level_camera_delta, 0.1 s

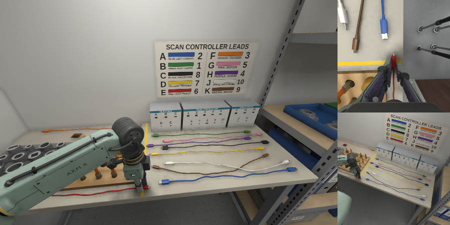R -104 472 289, 3 100 0, 6 0 -100, 11. Base. Camera 490, 0 49 87, 100 0 0

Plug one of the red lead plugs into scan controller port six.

R500474500500500500489 B500500500
